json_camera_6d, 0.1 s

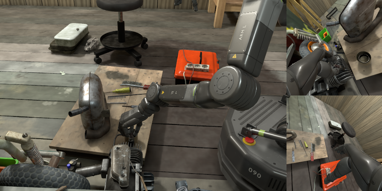R 197 -414 1215, 0 82 58, -65 -44 62, 96, tips 15 -12 123, 21 106 124, 4 106 125, -13 107 122, -28 104 102. L -47 148 1036, 1 82 58, 100 2 -4, 13, tips 16 -32 125, 24 -60 125, 7 -61 125, -10 -41 60, -22 -40 54. Camera 965, 0 -82 -58
{"right": {"position": [0.197, -0.414, 1.215], "rotation": [-0.757, 0.377, -0.534, -0.653, -0.436, 0.619], "gripper": 0.096, "thumb": [0.015, -0.012, 0.123], "index": [0.021, 0.106, 0.124], "middle": [0.004, 0.106, 0.125], "ring": [-0.013, 0.107, 0.122], "little": [-0.028, 0.104, 0.102]}, "left": {"position": [-0.047, 0.148, 1.036], "rotation": [0.039, -0.579, 0.814, 0.999, 0.017, -0.035], "gripper": 0.013, "thumb": [0.016, -0.032, 0.125], "index": [0.024, -0.060, 0.125], "middle": [0.007, -0.061, 0.125], "ring": [-0.010, -0.041, 0.060], "little": [-0.022, -0.040, 0.054]}}

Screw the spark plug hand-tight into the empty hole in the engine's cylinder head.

{"right": {"position": [0.197, -0.414, 1.215], "rotation": [-0.757, 0.377, -0.534, -0.654, -0.436, 0.618], "gripper": 0.096, "thumb": [0.015, -0.012, 0.123], "index": [0.021, 0.106, 0.124], "middle": [0.004, 0.106, 0.125], "ring": [-0.013, 0.107, 0.122], "little": [-0.028, 0.104, 0.102]}, "left": {"position": [-0.049, 0.147, 1.038], "rotation": [-0.467, -0.511, 0.721, 0.884, -0.268, 0.383], "gripper": 0.013, "thumb": [0.016, -0.033, 0.125], "index": [0.024, -0.060, 0.125], "middle": [0.007, -0.061, 0.125], "ring": [-0.010, -0.041, 0.064], "little": [-0.021, -0.040, 0.057]}}
